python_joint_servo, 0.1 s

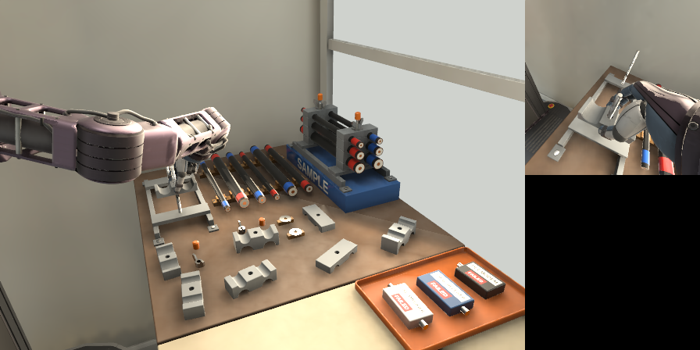R joints 75 37 -92 86 122 -67 -45, 429 -50 108, -40 -1 -92, 0 100 -1, 31, tips 13 17 104, 20 61 105, 6 61 105, -9 36 47, -18 35 43. Torso joints 700. Base. Camera 365 -908 529, 28 85 -44, 94 -34 -7
arm.servo_j([1.314, 0.641, -1.600, 1.502, 2.121, -1.163, -0.782])
arm.gripper.move(0.031)
arm.move_thumb(0.013, 0.017, 0.104)
arm.move_index(0.020, 0.061, 0.105)
arm.move_middle(0.006, 0.061, 0.105)
arm.move_ring(-0.009, 0.036, 0.047)
arm.move_little(-0.018, 0.035, 0.043)
torso.move(0.700)
base.move(0.000, 0.000, 0.000)

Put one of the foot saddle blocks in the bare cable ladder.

arm.servo_j([1.234, 0.612, -1.608, 1.431, 2.091, -1.127, -0.854])
arm.gripper.move(0.016)
arm.move_thumb(0.014, 0.035, 0.100)
arm.move_index(0.019, 0.052, 0.103)
arm.move_middle(0.005, 0.052, 0.102)
torso.move(0.702)
